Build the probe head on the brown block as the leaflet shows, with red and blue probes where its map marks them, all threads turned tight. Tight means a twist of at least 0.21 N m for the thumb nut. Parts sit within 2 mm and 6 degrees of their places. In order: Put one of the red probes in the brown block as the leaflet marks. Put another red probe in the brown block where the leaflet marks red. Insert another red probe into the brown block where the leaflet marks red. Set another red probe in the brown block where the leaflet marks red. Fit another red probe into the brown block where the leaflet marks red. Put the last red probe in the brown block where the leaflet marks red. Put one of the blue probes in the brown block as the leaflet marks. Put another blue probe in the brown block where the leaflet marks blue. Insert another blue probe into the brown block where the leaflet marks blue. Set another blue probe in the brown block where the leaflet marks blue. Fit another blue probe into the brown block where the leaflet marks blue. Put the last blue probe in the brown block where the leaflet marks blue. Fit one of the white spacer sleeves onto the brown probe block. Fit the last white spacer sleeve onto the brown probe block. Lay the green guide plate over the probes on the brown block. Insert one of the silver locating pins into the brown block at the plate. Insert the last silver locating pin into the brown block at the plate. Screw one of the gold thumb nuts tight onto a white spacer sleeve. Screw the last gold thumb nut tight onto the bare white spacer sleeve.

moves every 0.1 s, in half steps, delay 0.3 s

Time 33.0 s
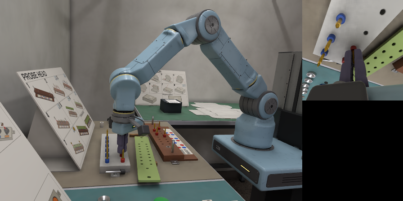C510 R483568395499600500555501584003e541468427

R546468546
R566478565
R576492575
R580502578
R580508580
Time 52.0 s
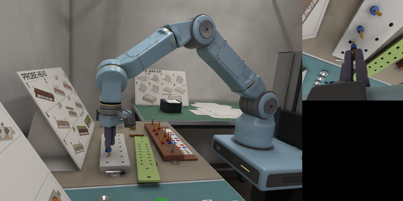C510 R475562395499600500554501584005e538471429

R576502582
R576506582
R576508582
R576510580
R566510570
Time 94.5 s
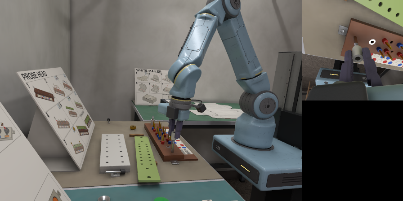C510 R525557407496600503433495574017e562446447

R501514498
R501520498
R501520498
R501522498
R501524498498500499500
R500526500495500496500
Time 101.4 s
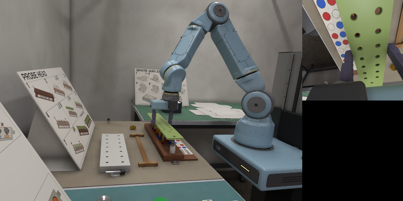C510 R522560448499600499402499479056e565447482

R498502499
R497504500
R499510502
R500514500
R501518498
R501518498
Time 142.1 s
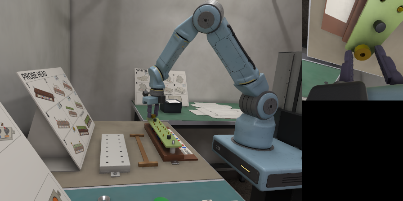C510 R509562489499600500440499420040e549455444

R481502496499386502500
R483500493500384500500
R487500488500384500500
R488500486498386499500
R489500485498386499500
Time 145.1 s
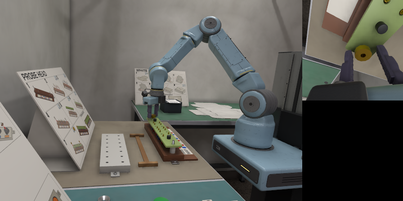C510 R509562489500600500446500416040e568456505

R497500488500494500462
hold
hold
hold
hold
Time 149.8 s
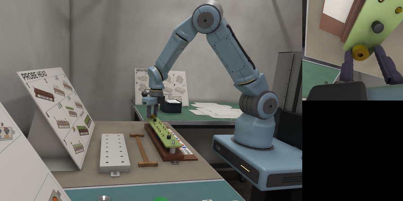C510 R509562488499600500436499423037e549456444

R501500508500464500503
R495500511500432500500
R487500508500404500500
R482500501497390500500
R482500497497390500500
R484500495500390500500
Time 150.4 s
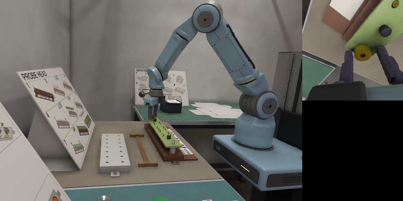C510 R508562489500600500461500408040e549455448

R484500491500388500500
R487500488500388500500e509494539
R488500486500388500500
R493500483498390499500
R496500482498392499500
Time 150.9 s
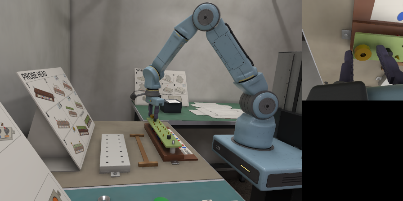C510 R504562488500600500559500420040e551452458

R500500483499392502500
R503500482499390502500
R507500483500390500500
R509500484500388500500
R512500487500390500500
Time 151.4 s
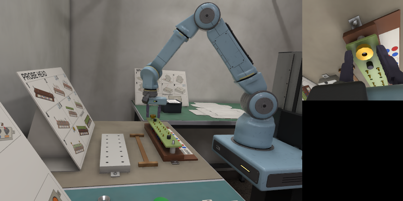C510 R502562484500600500599500512040e554451467

R515500489500390500500
R517500493498390499500
R520500497498390499500e518498540
R519500501500390500500e519498541
R518500506499392502500
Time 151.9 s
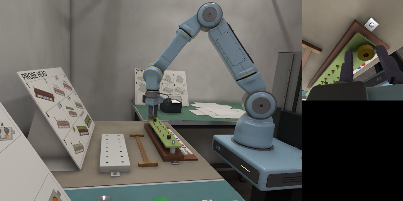C510 R505562480500600500539500592040e558449474

R517500507500390500500
R515500513500390500500
R511500515498390499500
R509502519498390499500
R504500518499388502500
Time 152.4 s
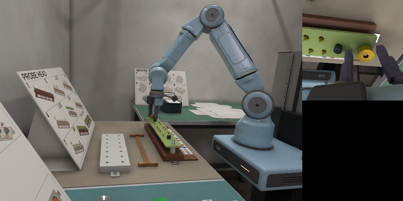C510 R510562480500600500440499580040e563449484

R501500518499388502500
R496500519500392500500
R491500519500396500500
R491500513498408499500
R490500510498422499497e503520540
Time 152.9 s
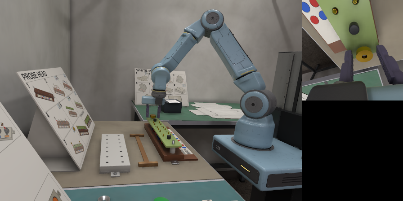C510 R512562485499600500401499487040e567451496

R490500500500452500500
R492500494500482500462
R494500491
hold
hold
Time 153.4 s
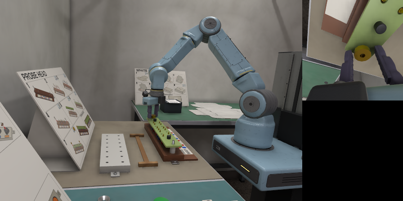C510 R509562488500600500437500422037e567456506

R498500496499502502500
hold
hold
R500500493499544502500
R504502488500590500500
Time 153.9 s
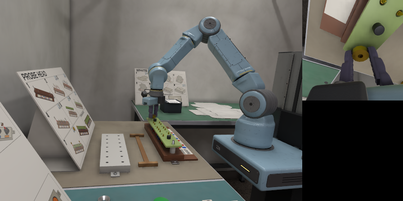C510 R509562487500600500438500421026e567456505

R503502485500608500500
R502502484500612500500
R499502484500614500500
R497502483502614501500
R495502484502612501500
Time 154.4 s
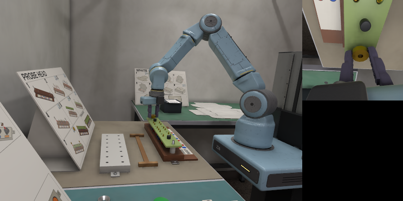C510 R510562486500600500407500462026e566453500

R493502485500612500500
R491500486500612500500
R489500487500614500500e486496465
R488500489500612500500
R489500492500612500500
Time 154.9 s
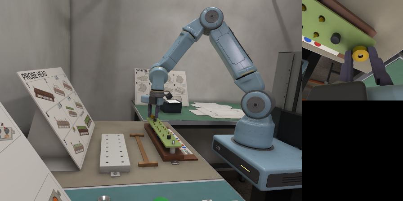C510 R510562483499600500421499561026e563450488

R486500495501614498500
R487502498501614498500
R487502501500614500500
R489502502500614500500
R492502504500612500500
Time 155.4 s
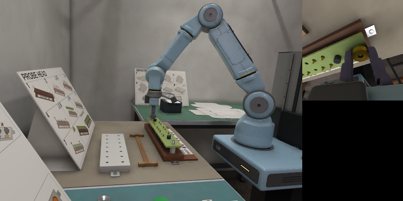C510 R506562482500600500512500599026e559449478

R494502505501614498500
R495502506501614498500
R498502506501614498500e491504471
R501502506501614498500
R503502507500612500500
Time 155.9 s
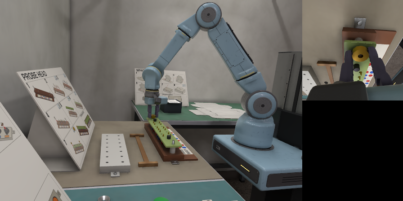C510 R504562484500600500592500539026e556450469

R506500505500612500500
R506500505500616500500
R509500501500614500500
R510500500500616500500
R511500498500614500500
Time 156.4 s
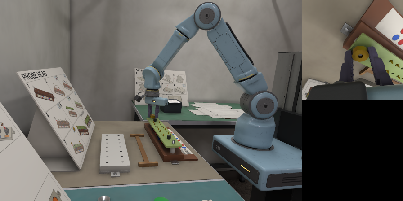C510 R504562487500600500580500440026e553451461

R511500495501614498500e491508459
R510500493501614498500
R509500491500610500500
R506500492502586501500
R503500492502560501511
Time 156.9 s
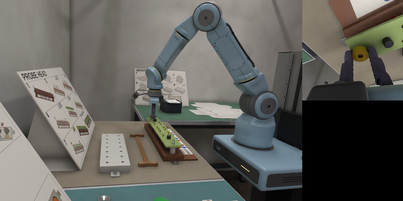C510 R507563488500600500488500401026e550453451

R499500494500532500500e494512474
R498500496500512500500
hold
hold
hold
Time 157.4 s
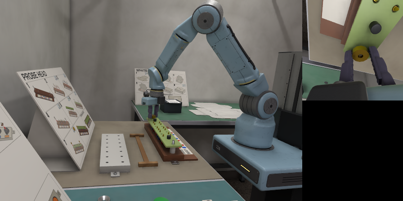C510 R509563487500600499429499430033e548457442

R500500503499486502500
R501500508499464502503
R495500511500432500500
R487498511500404500500
R481498506500390500500
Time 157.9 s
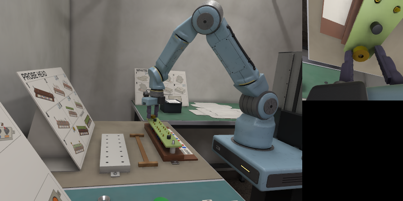C510 R509563488500600499434499425037e548457442

R482498501499388502500
R481502496499388502500
R482500494500388500500
R485500489500390500500
R488500486500390500500e509492539
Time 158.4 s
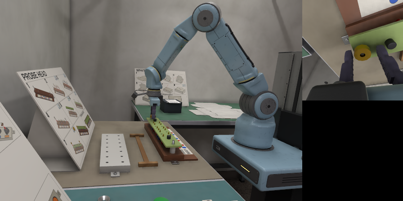C510 R506563489500600500520500402040e550454453

R489500485500390500500
R493500483500390500500
R497502480500388500500
R501500481500390500500
R505500484498390499500
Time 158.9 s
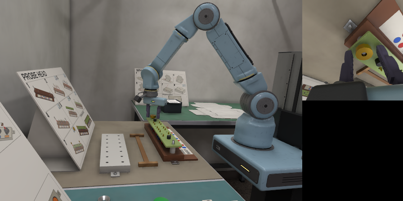C510 R502563486500600500595501469040e552452463

R509500484500390500500
R511500485500392500500
R515498486500390500500
R516500492500390500500
R518500496500392500500
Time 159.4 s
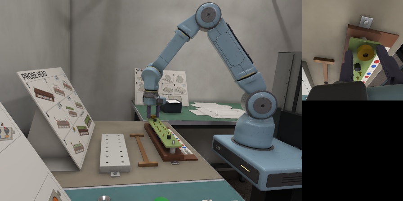C510 R503563481499600500574500568040e556450470

R518500499498392499500
R519500501500390500500
R519502509499390502500e519502546
R517500510499388502500e518504550
R514500515500388500500e518506547
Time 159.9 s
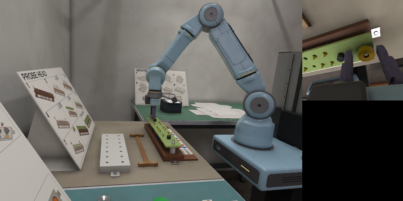C510 R508562479499600500479500598040e560449478

R509500514500388500500
R506500519500388500500
R502500521500392500500
R499502519500392500500
R494500518500394500500
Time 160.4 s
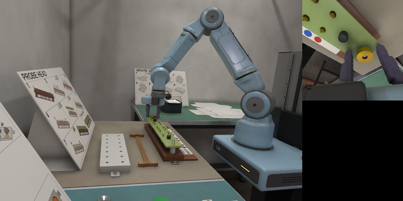C510 R511563483499600500404499529040e565450490

R494500515500406500500
R492500511500422500497
R492500501500454500500
R490500493500484500462
R493500493
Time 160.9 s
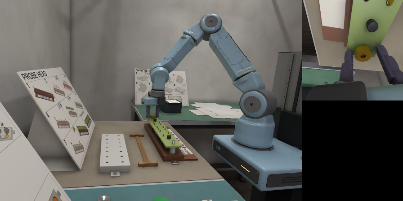C510 R510563487499600500421500439040e567454502

hold
hold
hold
hold
R499500492499544502500
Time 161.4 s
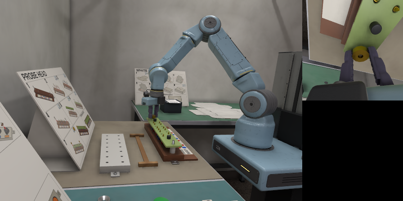C510 R509563487500600500430500429026e567455503

R501500488500590500500
R501500486500608500500
R499502484500610500500
R497502483500612500500
R495502484500612500500e490490463
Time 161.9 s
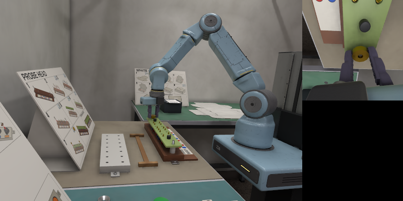C510 R510563486500600500407500464026e566454500

R492500484500614500500
R491500486500616500500
R488500486500620500500
R487500488500620500500
R486500492500618500500
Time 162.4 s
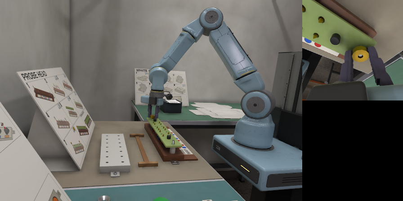C510 R509563483500600500422500562026e564450489

R485500494500620500500
R485500497500618500500
R486500499500620500500
R489502502500618500500
R489502505500620500500
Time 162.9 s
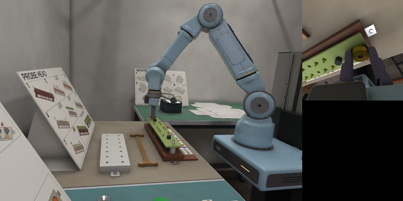C510 R506563482499600500521500598026e559449478

R493502507500618500500e485504469
R495502506500620500500e487504471
R497502508500622500500
R500500507498620499500
R503500507498620499500
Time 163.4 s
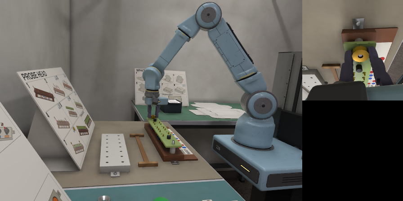C510 R504563484499600500596501527026e556450469

R506500505500618500500
R508500503500618500500
R509500501498622499500
R508500499500606500500
R507500497500586500500e494506474
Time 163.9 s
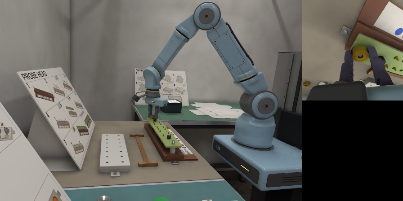C510 R505563487499600500568501426026e552452460

R504500495500562500500
R501500496500540500500
R499500494500524500500
R498500496
hold
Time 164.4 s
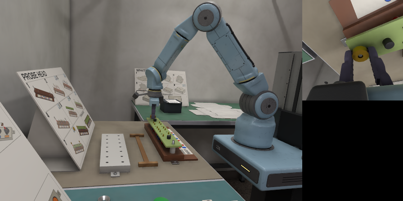C510 R507563488500600500497500400026e550453452

hold
R498500496500516500500
R499500494500528500500
R499500494499530502500
R499500494499526502500
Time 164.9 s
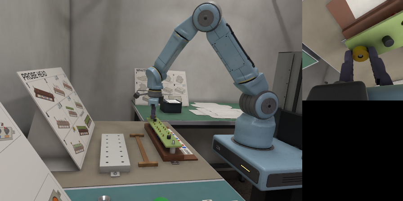C510 R507563488500600500489500401026e550454450

R498500496500516500500
hold
hold
R498500496499516502500
R499500494499530502500
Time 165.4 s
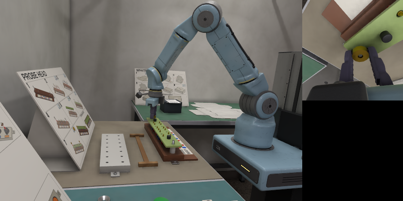C510 R508563488500600500470500405026e549455448

R499500494499532502500
R499500494500526500500
R498500496500516500500
hold
R498500496499506502500
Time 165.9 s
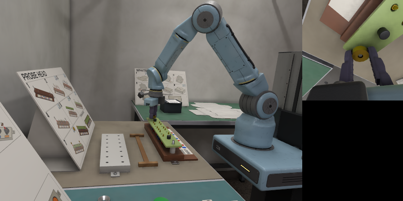C510 R508563488500600500455500411026e549455446

hold
hold
R499500494499518502500
R499500494499530502500
R500500493500532500500
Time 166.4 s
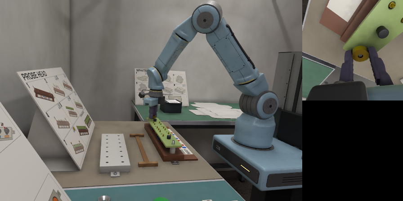C510 R508563488500600500451500413026e549455445

R500500493500528500500
R499500494499520502500
hold
hold
R499500494500518500500
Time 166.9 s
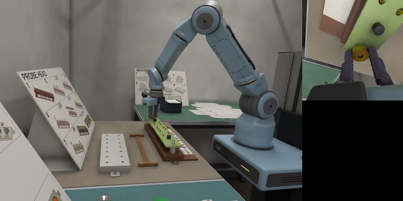C510 R509563487500600500435500424026e548456442

R500500493500530500500
R500500493500532500500e492516467
R500500493499528502500e488522462
R497500493499518502500
hold
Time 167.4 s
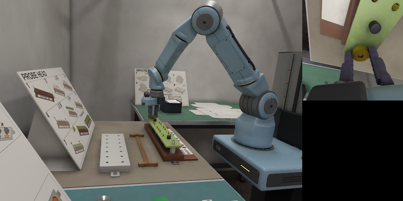C510 R509563487500600500426500433027e548457441

hold
R498500496500504500510
R498500496500504500507
hold
hold
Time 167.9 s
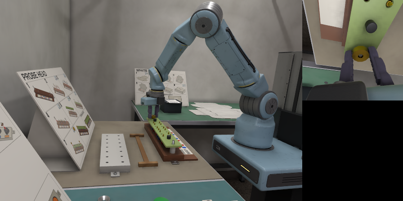C510 R510563487500600500420500440027e546460436

R496496495499502502500
R498480496e508496489
R496462499499500502500e512494479
R475458504502488504500e508494489
R450466508505472506500
R423482514507460507500
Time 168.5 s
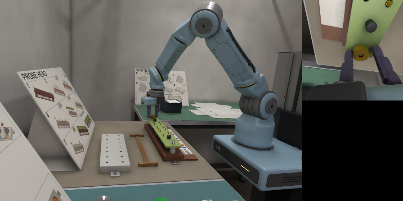C510 R510562487500600500419500441034e546460434

R404490517509450509504
R393500518509446511500
R391508517508446513500
R384512517505444514500
R383516514504446515500
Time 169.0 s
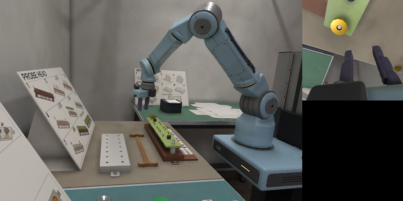C510 R494554489494600504440500420034e544461436

R386518514503446517500
R386520514501444516500
R386522514499444514500
R390522512498446516500
R401522510497452515500
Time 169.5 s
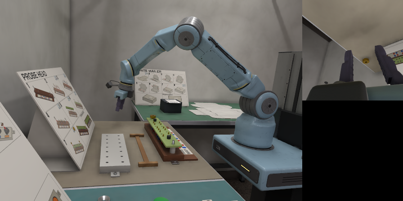C510 R464557493480598503486500401038e533472448

R414522509496458512500
R426522506497464510500
R439520505496470509500
R452520505495474506500
R468520504496480505500
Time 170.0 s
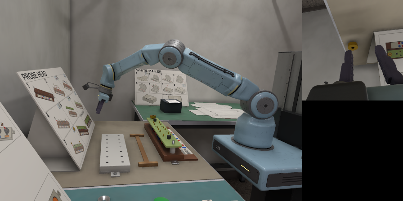C510 R436563496470595489533500406038e521491467

R483520500
R496514499
hold
hold
hold
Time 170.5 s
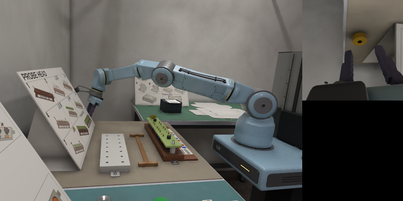C510 R425568497468593480552500415038e517511479

R503514500
R504526498
R502528497
R501522498
R501514498
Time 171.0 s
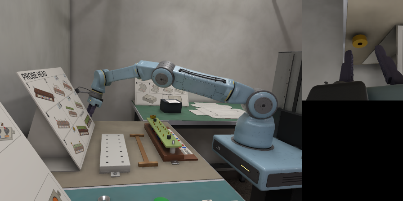C510 R425570497468593480552500414038e517511478

hold
hold
R500500500502500501462
hold
hold
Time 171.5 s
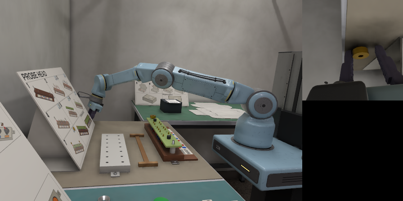C510 R425575497468593480552500414038e516512478

hold
hold
hold
hold
hold
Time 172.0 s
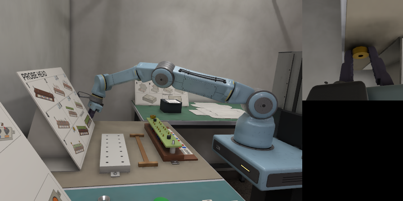C510 R425575497467593481552501414026e516511477

R499492502
R504482501500496500500
R532472501500476500500
R562468496498454499500
R585466478498434499500
R596470456501420498500
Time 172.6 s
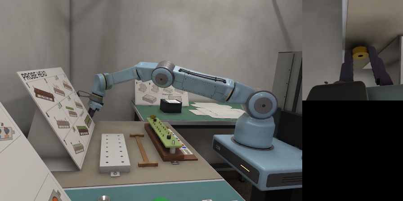C510 R426573497467593481553501415026e517510477

R597474437501412498500
R594478428500408497500
R589484421500408497500
R586488419500408497500
R584488418500408500500
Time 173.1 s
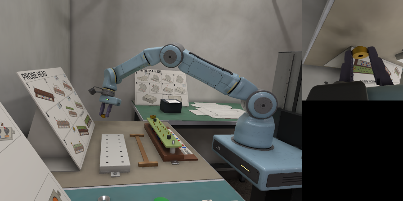C510 R447565488484593466592502462026e525487477

R583488419500408500500
R584488418501408498500
R583490417501406498500
R582488418500408497500
R579488422501408498500
